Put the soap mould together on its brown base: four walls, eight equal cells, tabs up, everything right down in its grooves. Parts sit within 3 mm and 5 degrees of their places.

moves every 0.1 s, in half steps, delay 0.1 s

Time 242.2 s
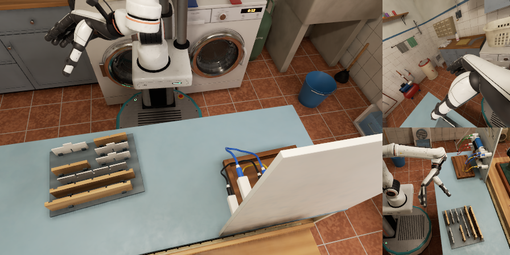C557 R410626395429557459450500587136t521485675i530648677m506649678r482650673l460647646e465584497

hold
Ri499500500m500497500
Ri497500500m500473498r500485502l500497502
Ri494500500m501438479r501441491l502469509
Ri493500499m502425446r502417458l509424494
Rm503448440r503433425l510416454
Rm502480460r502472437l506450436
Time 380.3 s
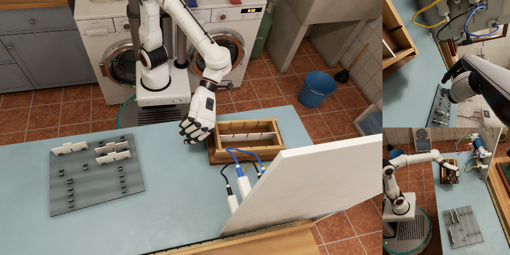C557 R504696367441579484519494402001t520549676i530584678m508558590r487554583l470554577e468619488

R391496477502494490500
R391498481502494490500
R391500485500494490500
R392502491500496492500
R396502495500496494500
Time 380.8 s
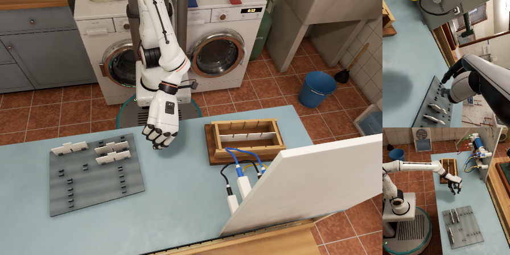C557 R475697361451586484524496403001t520549676i530584678m508558590r487554583l470554577e463620500

R406504500500496494500
R414506506500496496500
R423506511500496496500
R431506513
R437508515500498498500
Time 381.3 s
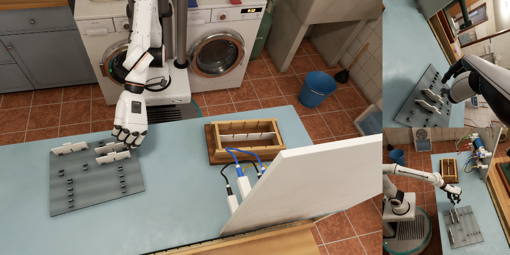C557 R449698362458589483528495404001t520549676i530584678m508558590r487554583l470554577e466620505

R441510515500498498500
R443510517500498498500
R447514518500498498500
R451518518500498498500
R457520518500498498500
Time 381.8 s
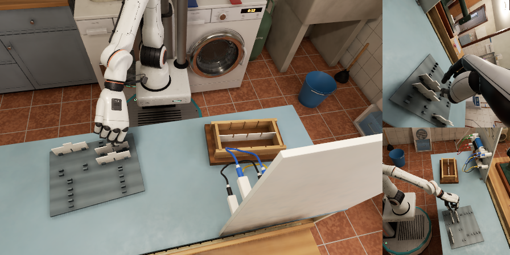C557 R434702367461590482530494405001t520549676i530584678m508558590r487554583l470554577e469621507

R469520515
R484518509
hold
R498504502
hold
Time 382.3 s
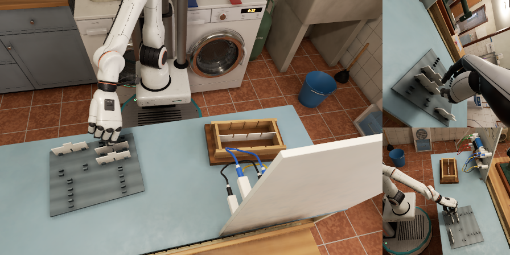C557 R429706370462590481531493405001t520549676i530584678m508558590r487554583l470554577e470621506

hold
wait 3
R502500500
hold
hold
hold
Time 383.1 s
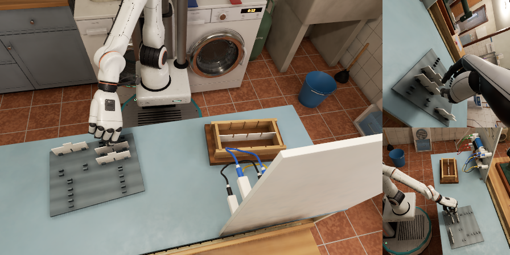C557 R429706369461590482531494405001t520549676i530584678m508558590r487554583l470554577e470621506

R500508498
R500518498502498498500
R500522498
R498520498502500500500
R500520500
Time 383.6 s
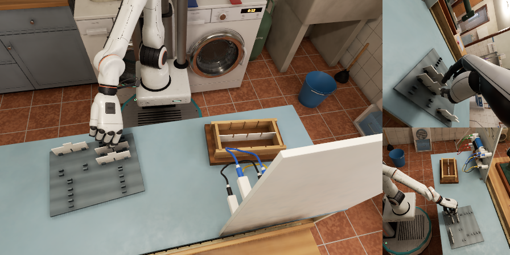C557 R429710369462591482531495405001t520549676i530584678m508558590r487554583l470554577e469620504

R500520500
R500516500
R500512500
hold
hold
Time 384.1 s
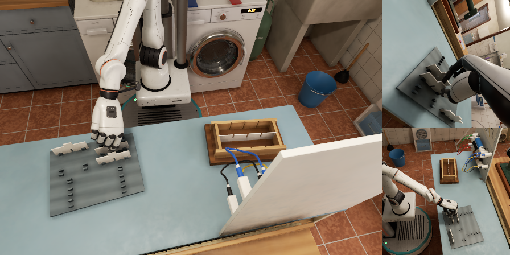C557 R429715369462591483531495405001t520549676i530584678m508558590r487554583l470554577e469620502

hold
Rt502504501i493499501m501504515r499504511l500502508
hold
Rt501504500i495496500
Rt500506500i499493500
Rt500505500i500493500
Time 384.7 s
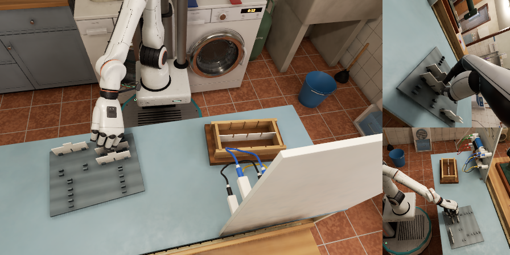C557 R429715369462591483531495405000t521552677i523584679m509561604r486557593l469556584e469620502

Rt500505500i501493500
Rt501503499i501494498
Rt501510496i502489495m500500497r500500497l501500497
Rt502517493i503484493m500499495r500500496l501500496
Rt502518493i503483493m500500495r500500496
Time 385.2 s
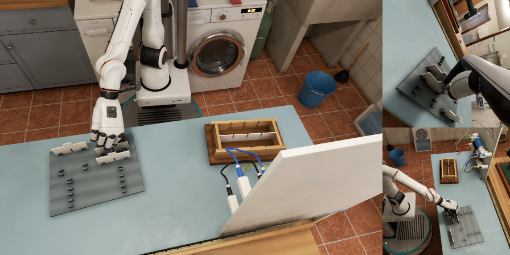C557 R429715369462591483531495405000t521556677i523577678m509562604r486557593l470556584e469620502

Rm500500495r500500496l501501496
Rt501516494m500500495r500500496
Rm500500496r500501496l501501497
Rm500500496r500501496l500501497
Rm500500496r500501496l500501497
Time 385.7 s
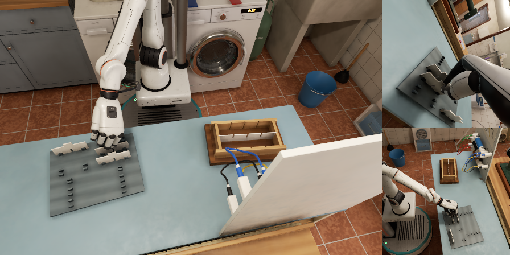C557 R429715369462591483531495405000t521557676i523577678m509561596r486557586l470557578e469620502

Rm500500496r500501496l500501497
Rm500501497l501499502
Rl501499502
Rm500500499
Rl501499502
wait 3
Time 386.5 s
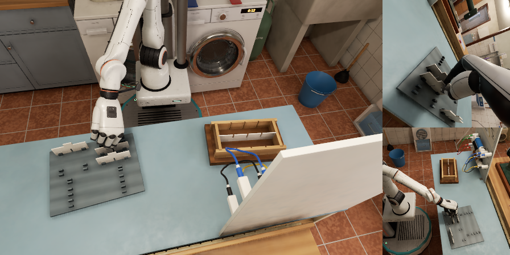C557 R429715369462591483531495405000t521557676i523577678m509562591r486559582l470556578e469620502

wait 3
R500494502
R500486502
R500468502
R500450500
R500430500
R504418500
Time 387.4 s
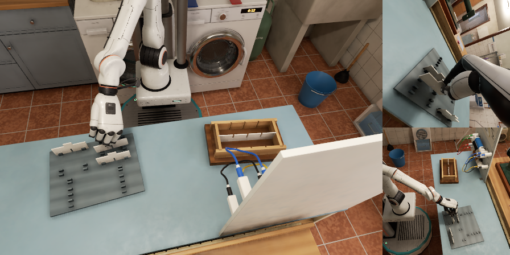C557 R429710369462591483531495405000t521557676i523577678m509562591r486559582l470556578e470620505

R524428493500494500500
R549446484500486500500
R573464479498480500500
R591474478498476500500
R599482482498474500500
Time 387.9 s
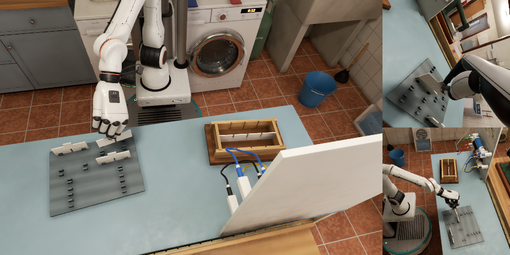C557 R439692366463590478540494409000t521557676i523577678m509562591r486559582l470556578e469621508

R603484485498472498500
R607488491498472496500
R608492495498472496500
R608492501498470498500
R606492505498470496500
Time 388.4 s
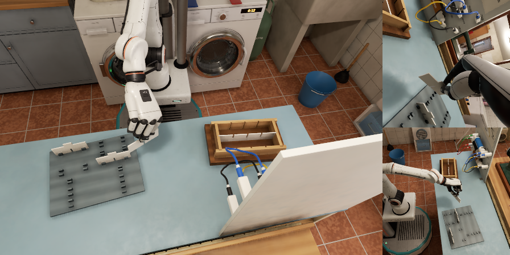C557 R468688361469590469562494421000t521557676i523577678m509562591r486559582l470556578e466621508

R608494509498470496500
R606496513498470496500
R605498517498470496500
R603500519498470494500
R607500521500470494500
